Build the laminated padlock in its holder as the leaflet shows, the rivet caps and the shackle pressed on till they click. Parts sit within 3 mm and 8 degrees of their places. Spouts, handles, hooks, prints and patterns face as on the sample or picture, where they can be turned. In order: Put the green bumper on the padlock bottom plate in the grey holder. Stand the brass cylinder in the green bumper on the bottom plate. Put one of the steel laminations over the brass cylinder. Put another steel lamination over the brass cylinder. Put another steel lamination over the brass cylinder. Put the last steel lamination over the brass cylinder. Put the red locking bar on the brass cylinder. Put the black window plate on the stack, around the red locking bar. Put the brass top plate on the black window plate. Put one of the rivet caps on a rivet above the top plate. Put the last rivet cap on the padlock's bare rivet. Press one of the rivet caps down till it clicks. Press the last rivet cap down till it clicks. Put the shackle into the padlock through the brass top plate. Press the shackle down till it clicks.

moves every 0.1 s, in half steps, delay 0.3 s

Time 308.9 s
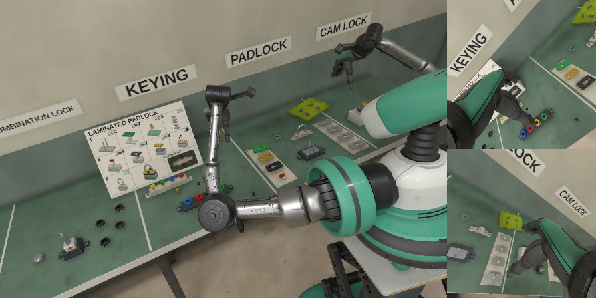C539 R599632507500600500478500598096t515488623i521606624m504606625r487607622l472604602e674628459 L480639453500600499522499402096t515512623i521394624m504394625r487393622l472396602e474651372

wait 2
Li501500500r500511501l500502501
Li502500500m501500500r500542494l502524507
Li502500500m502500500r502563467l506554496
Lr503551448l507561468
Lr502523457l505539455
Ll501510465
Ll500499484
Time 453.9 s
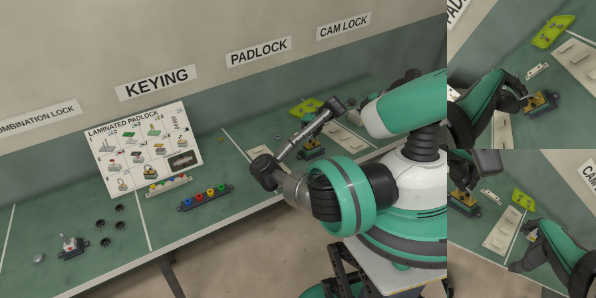C539 R627668488500600500460500592082t515498624i524595625m507595625r490540566l478539559e714638432 L569682489496600503542505409005t515464624i524445625m507444625r490458556l478459551e513666424

Lt500502500i500498500m500498500
Lt500502500i500497500m500497500
Lt500504500i500494500m500494500r500501501l500501501
Lt500502500r500503503l500501504
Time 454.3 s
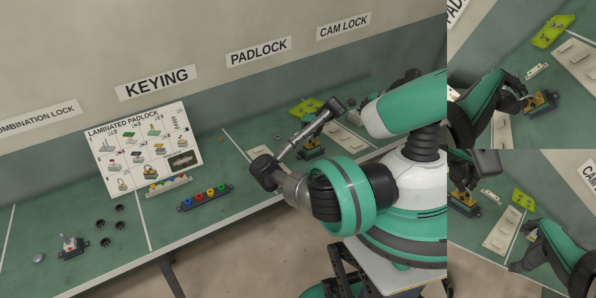C539 R627668488500600500460500592082t515498624i524595625m507595625r490540566l478539559e714638432 L569682489496600503542505409008t515466624i524443626m506443626r490458556l478459551e513667424

Lm500497500r500501506l500501503
Lr500501505l501501506
hold
Lr500500502l501501504
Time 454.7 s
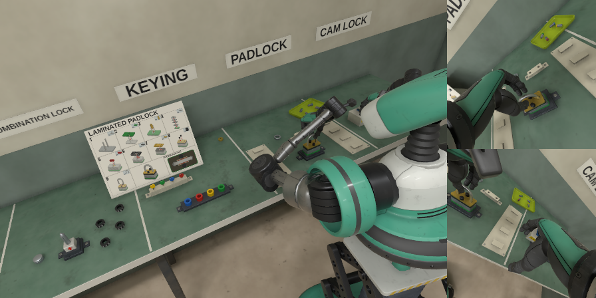C539 R627668488500600500460500592082t515498624i524595625m507595625r490540566l478539559e714638432 L569682489496600503542505409017t515469624i524438626m506437626r490460558l478460554e513667424

Lr500500502l500500502
Ll500500501
Lr500500502
hold
L498494500498500500500r500500502
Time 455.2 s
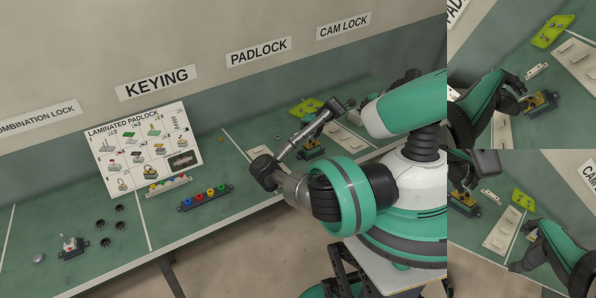C539 R627668488500600500460500592082t515498624i524595625m507595625r490540566l478539559e714638432 L569682489496600503542505409017t515469624i524437626m506437626r491460564l479461559e513667424

L498490500496502497500
L500482500497502495500
L500480498497502495500
L500482498496502497500
L500488500496502497500
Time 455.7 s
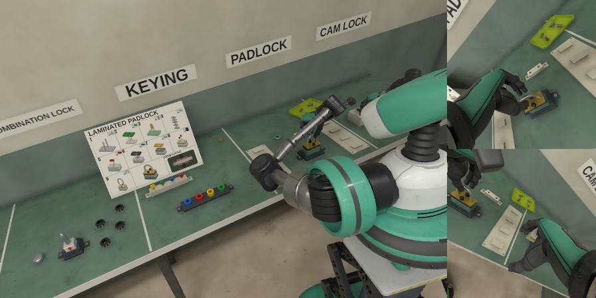C539 R627668488500600500460500592082t515498624i524595625m507595625r490540566l478539559e714638432 L569681489497600502542503409017t515469624i524437626m506437626r491460566l479461559e513666424

hold
hold
hold
Lt500495500i500506500m500506500
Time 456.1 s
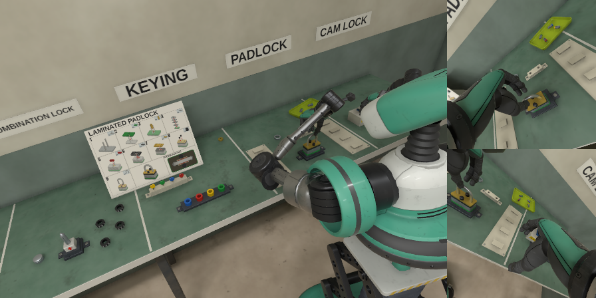C539 R627668488500600500460500592082t515498624i524595625m507595625r490540566l478539559e714638432 L569678489500600499540499409017t515469624i524437626m506437626r491460566l479461559e514665425

hold
Lt500495500i499506500m500506500
Lt500496500i499506500m500506500
Lt500496500i500506500m500506500
Lt500496500i500506499m500505499
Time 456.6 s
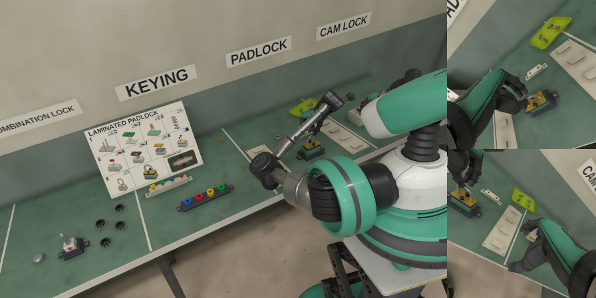C539 R627668488500600500460500592082t515498624i524595625m507595625r490540566l478539559e714638432 L569678489500600499540499409008t515465624i524442626m506442626r491460566l479461559e514665425

L498502498t500496500
L498506500t500497500i500501500
L500510500t500495498i499503499m500503499r499500499
L502512500t501489496i498506498m499506498r500500497l500500498
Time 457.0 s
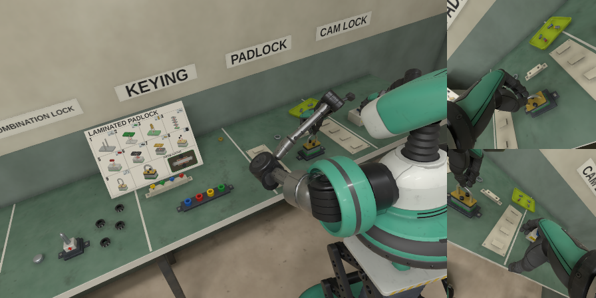C539 R627668488500600500460500592082t515498624i524595625m507595625r490540566l478539559e714638432 L569678489500600499540499409000t515461624i524448626m506448626r491460566l479461559e514665425

L502512500t502484493i498509496m499508496r500500497
L500516500t502486494i498507497r500500497l501500497
L500520500t502484494i498507497r500500497
L502524500498500500500r500500497l501499498
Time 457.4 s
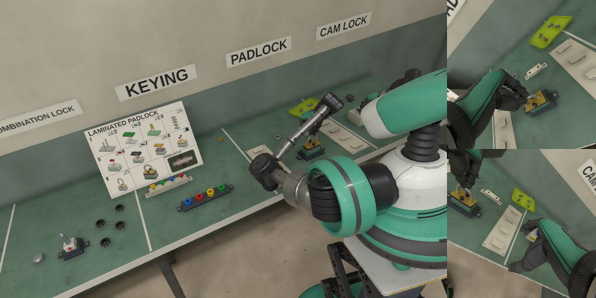C539 R627668488500600500460500592082t515498624i524595625m507595625r490540566l478539559e714638432 L569679489500600499541500409000t515458624i523450625m506451624r490460564l479461558e513666424

L502530500t501490496i498505498m499504499r500500497l500500498
L502532500t501495498i499503499m500502500l500500498
Lr500499499l500499499e495506493
L500532498m500502501r499498500l500499500
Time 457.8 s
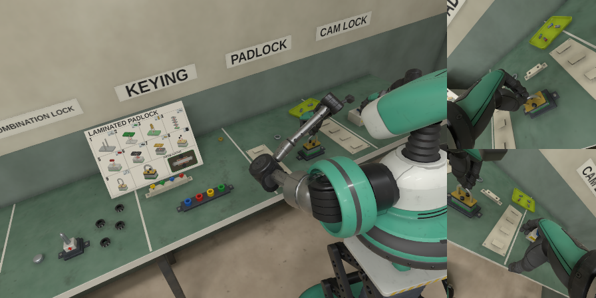C539 R627668488500600500460500592082t515498624i524595625m507595625r490540566l478539559e714637432 L569680489500600500541500409000t515458624i524451625m506451623r490460561l479460555e513666424

L502532498
Lr500499501l500500501
hold
L502528498r500500501l500501501
